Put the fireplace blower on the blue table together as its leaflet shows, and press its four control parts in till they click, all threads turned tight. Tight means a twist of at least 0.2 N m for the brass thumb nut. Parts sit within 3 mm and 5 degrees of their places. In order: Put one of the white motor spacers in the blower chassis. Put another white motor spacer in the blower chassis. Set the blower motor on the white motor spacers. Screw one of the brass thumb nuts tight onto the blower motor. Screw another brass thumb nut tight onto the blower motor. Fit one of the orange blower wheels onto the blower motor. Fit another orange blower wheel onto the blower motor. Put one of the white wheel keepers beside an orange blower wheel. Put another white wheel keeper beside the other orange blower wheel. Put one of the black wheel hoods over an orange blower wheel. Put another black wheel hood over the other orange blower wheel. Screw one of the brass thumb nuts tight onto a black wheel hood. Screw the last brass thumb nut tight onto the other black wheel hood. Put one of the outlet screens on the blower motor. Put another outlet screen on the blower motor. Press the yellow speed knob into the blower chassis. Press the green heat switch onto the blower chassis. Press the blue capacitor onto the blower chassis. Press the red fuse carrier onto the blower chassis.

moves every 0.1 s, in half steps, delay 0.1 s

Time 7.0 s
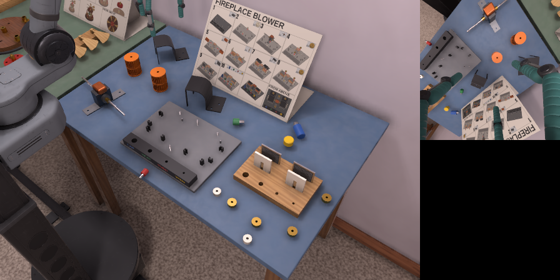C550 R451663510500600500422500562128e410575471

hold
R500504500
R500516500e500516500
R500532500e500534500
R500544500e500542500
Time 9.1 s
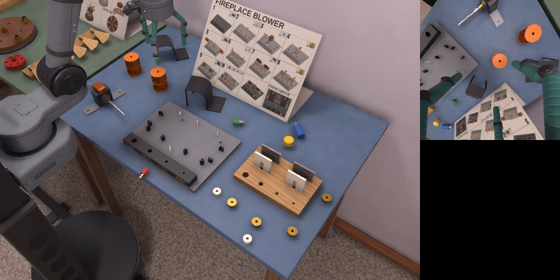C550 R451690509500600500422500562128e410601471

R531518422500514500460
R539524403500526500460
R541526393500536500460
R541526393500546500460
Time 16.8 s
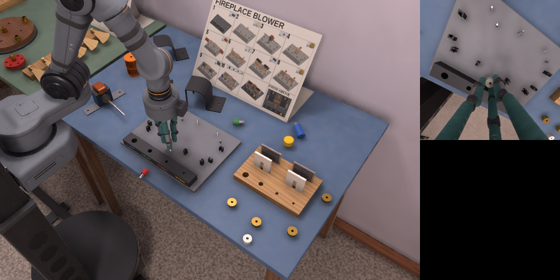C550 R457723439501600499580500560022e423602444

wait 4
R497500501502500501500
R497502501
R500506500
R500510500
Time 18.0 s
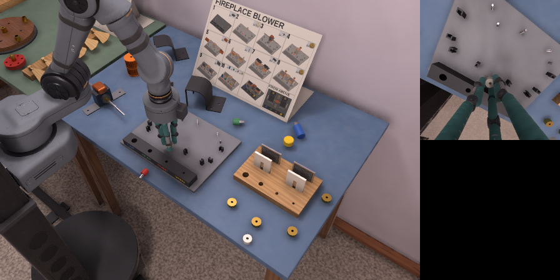C550 R457725439500600500580500560022e426603444

R500510500
R500510500
R500510500
R500512500
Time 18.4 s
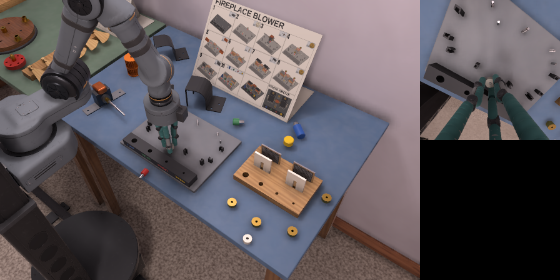C550 R457728439500600500580500560022e428604443

R500512500
R500510500
R500508500
R500506500
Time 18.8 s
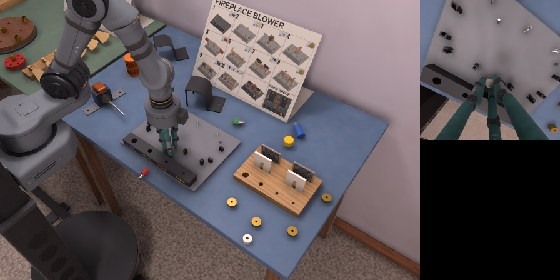C550 R457730439500600500580500560022e430606443

hold
hold
R500502500500500500511
R500500500
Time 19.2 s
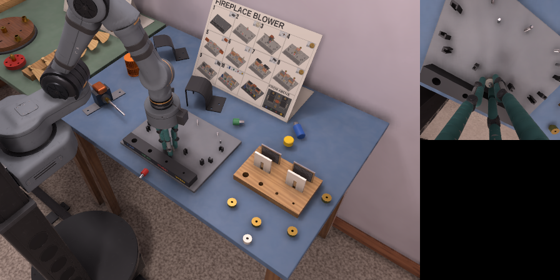C550 R457731439500600500580500560022e430606443

hold
hold
hold
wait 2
R500478500
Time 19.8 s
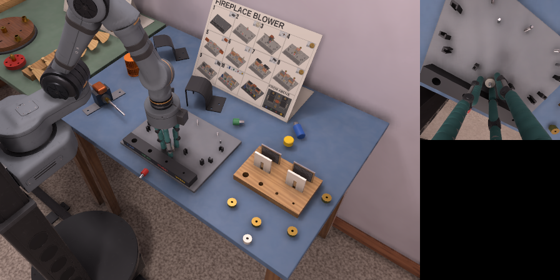C550 R457731439500600500580500560033e430606443

R502454496
R511442483
R528444464500500500506
R548460438
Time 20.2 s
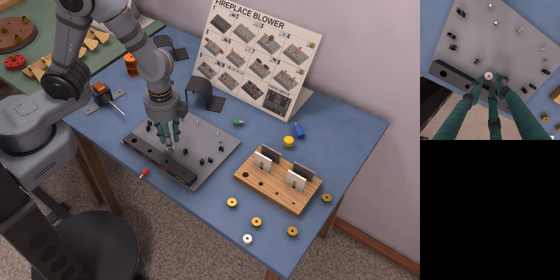C550 R459721437501600500580499560033e424602443

R564478416
R570492406
R570498406
R568500405
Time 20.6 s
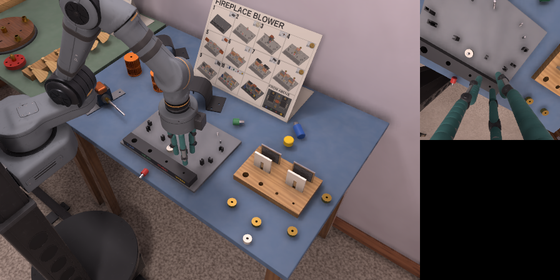C550 R473716419500600500580500559039e430603433

R568502405
R570502406
R570504406
R569504408
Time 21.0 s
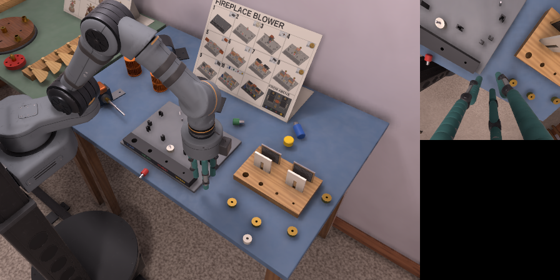C550 R488716398499600500580500560039e442610418

R569506408
R569508408
R569512410
R565520414
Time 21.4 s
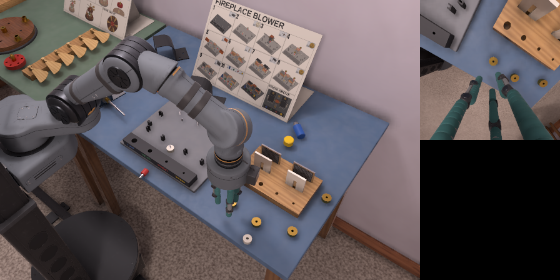C550 R503718378499600500580501559039e454621402

R559528423
R539532449
R519534475
R509520495
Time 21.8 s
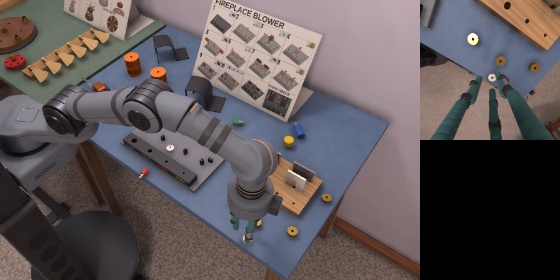C550 R514724364499600501580500559039e463636389

hold
R500500500
hold
hold
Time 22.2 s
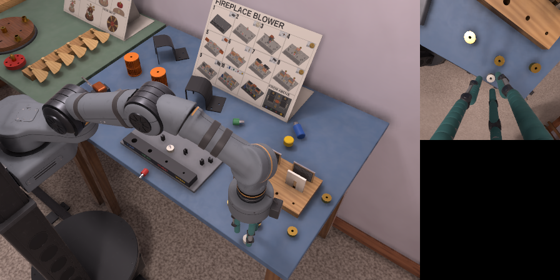C550 R514726363500600500580500559039e463638388

hold
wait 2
R503516499
R503530497
R503536497501500503500
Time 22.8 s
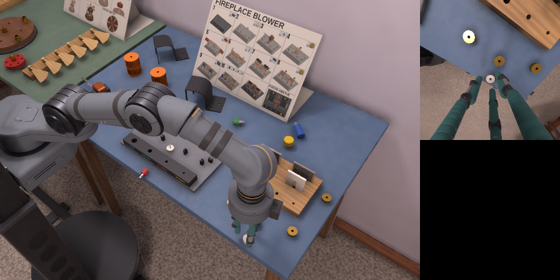C550 R514728363500600500580500560039e463639388

R501532498500500500474
R500520500500500500500
R499506502
R500502500
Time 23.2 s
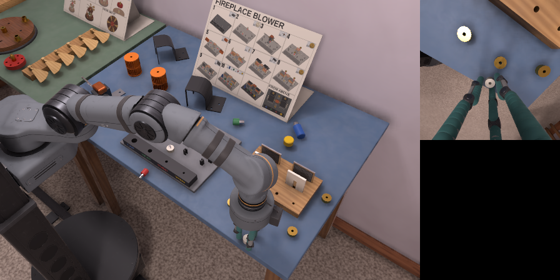C550 R515733363499600500580500560027e465643387

hold
hold
R498478506
R495454517
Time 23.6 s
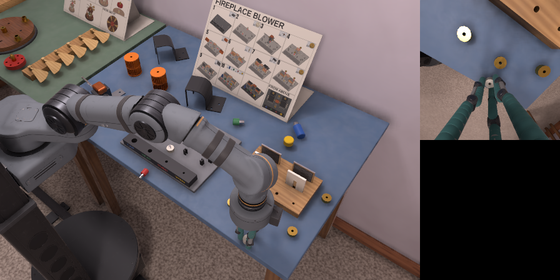C550 R515733363499600500580500559022e465643387

R484448554
R467458593
R461470612
R460478615
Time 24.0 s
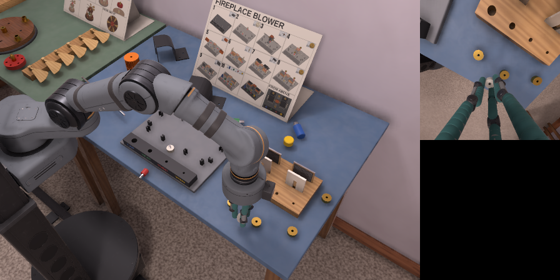C550 R510723377501600500580499559022e461631396

R458484615
R460488615
R459488617
R460488615
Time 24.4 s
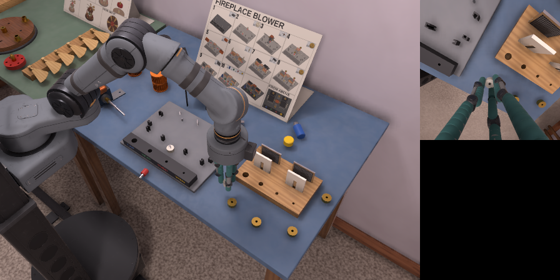C550 R501720403500600500580500559022e453619415

R460490615500498500500
R460490615
R458490615
R460492615
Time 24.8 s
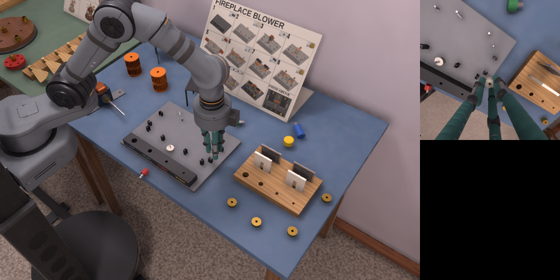C550 R492718428501600500580499560022e445612433

R460494615
R460498615
R459506611
R464514600
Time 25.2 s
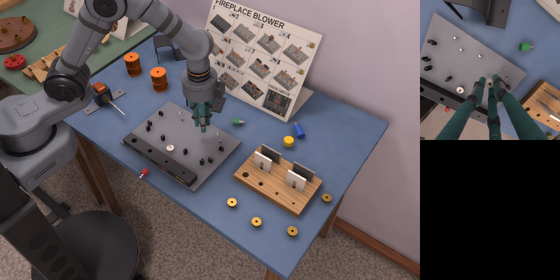C550 R483717454501600500580500560022e437609448

R476526566
R490532533500500500500
R498522510
hold
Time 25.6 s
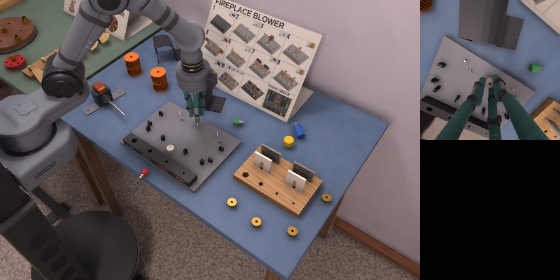C550 R478722466500600499580500560022e435610458

hold
hold
hold
hold
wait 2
